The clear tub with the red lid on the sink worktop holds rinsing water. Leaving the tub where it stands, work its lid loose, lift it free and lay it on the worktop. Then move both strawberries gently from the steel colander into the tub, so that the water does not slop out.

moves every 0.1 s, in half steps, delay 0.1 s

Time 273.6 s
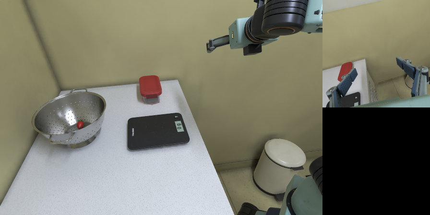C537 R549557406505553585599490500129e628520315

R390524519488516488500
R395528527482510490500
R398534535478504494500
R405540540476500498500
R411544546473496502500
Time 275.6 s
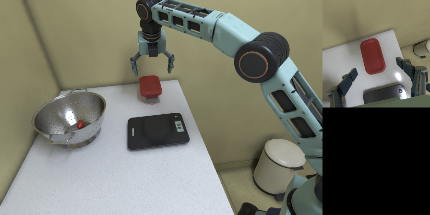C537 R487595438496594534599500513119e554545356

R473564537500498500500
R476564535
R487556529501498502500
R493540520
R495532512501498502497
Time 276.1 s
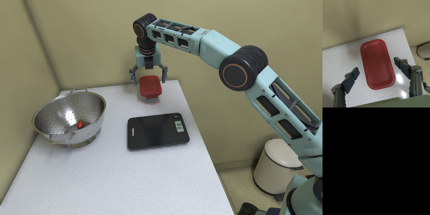C537 R483610446495594534599500514118e550554363

R497520507500500500500
hold
hold
R500500500500500500460
R499500498500500500460
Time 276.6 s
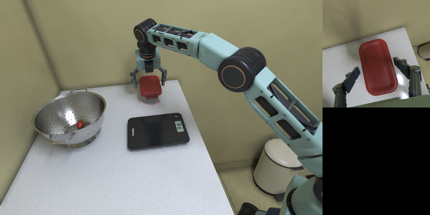C537 R482613447495594534599500514110e550555363

R500500500500500500460
R497500499500498500460
R497500499500498500490
R499500498500500500490
R500500500500500500490
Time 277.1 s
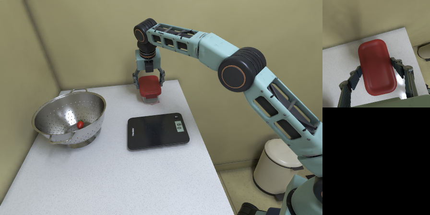C537 R482613447495594534599500515097e550555363

hold
hold
hold
hold
R503498501500500507500
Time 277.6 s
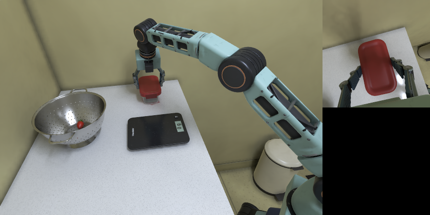C537 R482613447495594534599500515097e550555363

R503494501498500513500
R498494501501500497500
R490496499505500481500
R495498499503500493500
R507494500498500515500
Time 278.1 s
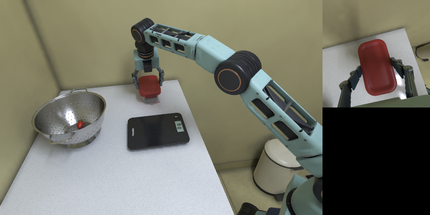C537 R481612447498594534599496515097e548557364

R511494503498500513500
R500494500501500497500
R495482499501502490500
R500466496
R499464482500496500500
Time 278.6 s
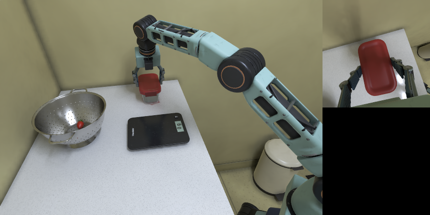C537 R482608447495594534599500514097e549556364

R495472468500494500500
R492480458500494500500
R491492461500494500500
R496498477
R499500491499498498500
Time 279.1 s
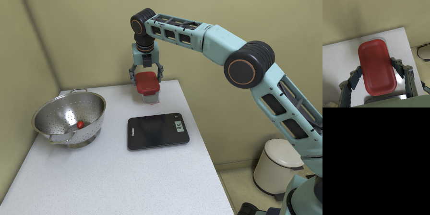C537 R480603438493594534598500519097e552549358

hold
R501500502
R499498498500498500500
R495492475500492500500
R491484450500486500500e513464462
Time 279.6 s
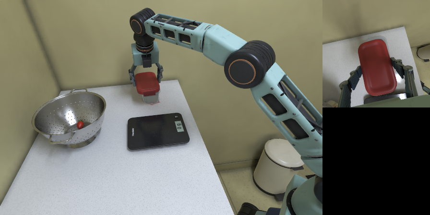C537 R480603437493594533598499521097e551549358

R485474423500480500500
R482470406497474499500
R480468400499472498500
R479468398499472498500
R479468398497472499500
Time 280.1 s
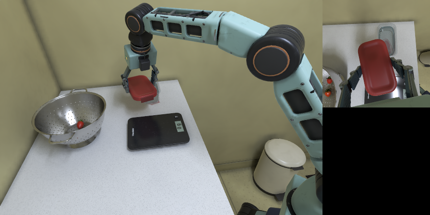C537 R475595412486594531590499544097e559536343

R479468398497472499500
R480468400497472499500
R480468400498472497500
R479468398498472497500
R481470397497472499500
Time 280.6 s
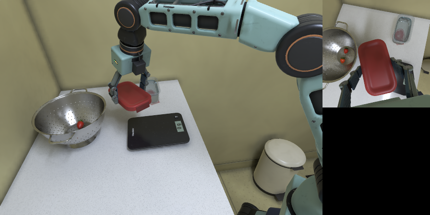C537 R469586385480595525575499566097e564530334

R481472397497470499500
R481478397497470499500
R479496398499468498500
R480518400499468498500
R481544409497468499500
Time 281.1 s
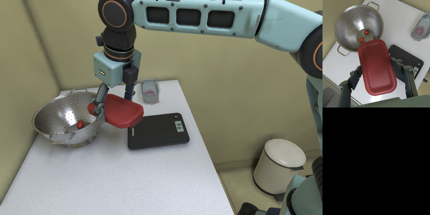C537 R464583360475595518555499583097e567527329

R482564418497468499500
R484576430497470499500
R487584438497474499500e496500489
R491592454497480499500e492504491
R493598469498486501500
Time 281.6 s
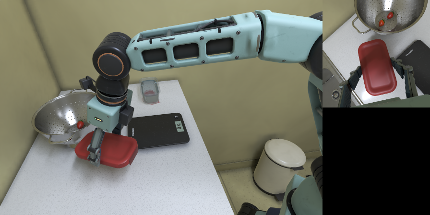C537 R459605339472596509530500595097e566527325

R496592486
R500582496500498500500
R502558499
R500536500
R500514500
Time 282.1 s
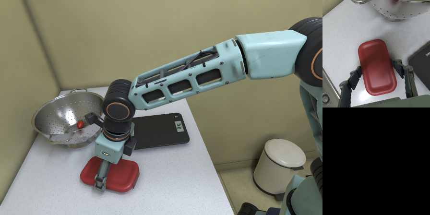C537 R459624337472596508527500596097e562529326

hold
hold
R500502500500500500517
hold
R500500500
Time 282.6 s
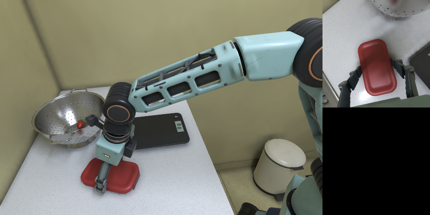C537 R459624337472596507527500596109e562530326

hold
hold
hold
R500496500
R500488500e501486497
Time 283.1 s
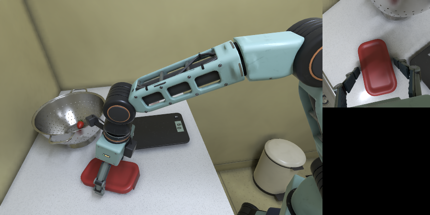C537 R459624337472596507527500596114e562529326

R500476500e501472497
R500462500e500460500
R500452500e503456501
R500446500e504454500
R500450500e503456501
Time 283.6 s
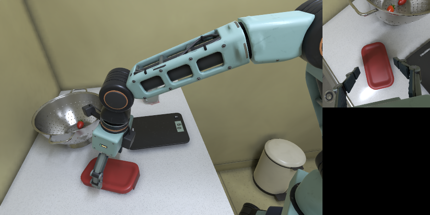C537 R459613337472596508527500596114e562519326

R500456500e500458500
R500460500e500458500
R500460500e500456500
R500458500e500458500
R500458500e502458499
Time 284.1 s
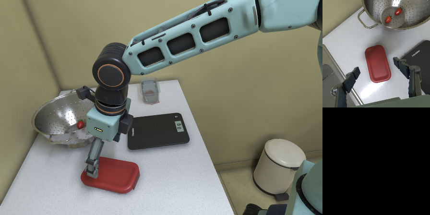C537 R459602337472596508527500596114e562510326

R500460500e500460500
R500462500e500458500
R500458500e500458500
R500458500e500458500
R500462500e500458500
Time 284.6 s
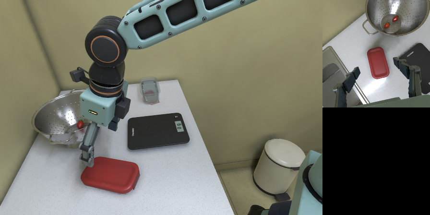C537 R459590337472596507527500596114e563496326

R500476500e497464499
Re497482499
hold
hold
hold
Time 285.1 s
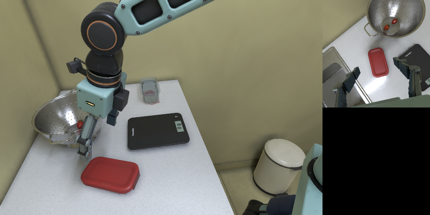C537 R459587337472596507527500596114e562492325

hold
R489498509501508502500
R476496519499518503500
R467498527498526504500
R462498534498532504495
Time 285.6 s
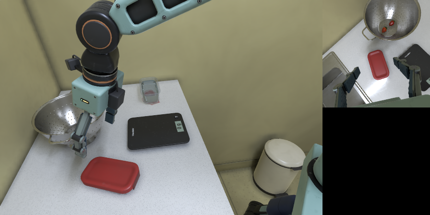C537 R455586341472595510538501592114e559494326

R459498536498534504500
R456498535498534504487
R455500538498534504500
R459502536498534504481
R459504536499534505500
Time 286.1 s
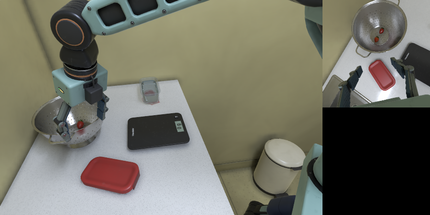C537 R445586350473595516563505578098e550500326

R456506535499534505473
R459508536499534505500
R459508536496534505472
R459508536496532505500
R460508535499532505484
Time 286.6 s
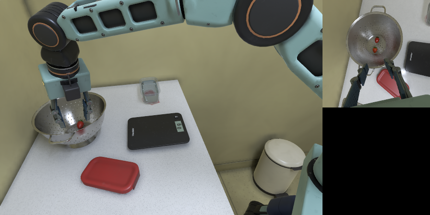C537 R432588360476595522585510551051e535516328

R466506529500528504500
R478504518499518503500
R490502511
R496500505
hold
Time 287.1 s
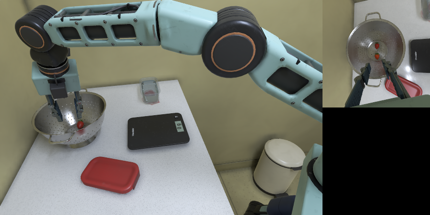C537 R427589365478594525592511538042e529526330

hold
R500502500500502500500
R500500500
hold
R498504501500498500495
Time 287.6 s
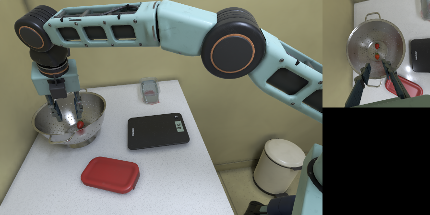C537 R427589365478594525592511537042e528526330

R496526509500492500500
R491552517499488498500
R488576526498484497500
R481592527496482498500
R482588525497488499500
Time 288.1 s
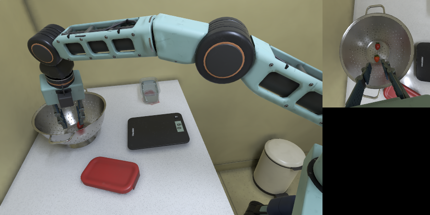C537 R424605370477595521587510547037e526533335

R483572519500494500500
R486552511
R490534506
R495518503
hold
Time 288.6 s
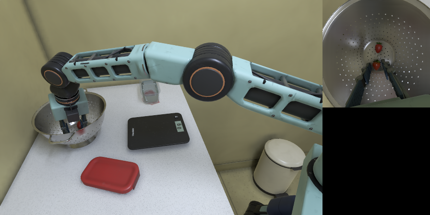C537 R421618373477595520586510550037e522543337

hold
hold
R500500500500500500489
hold
hold
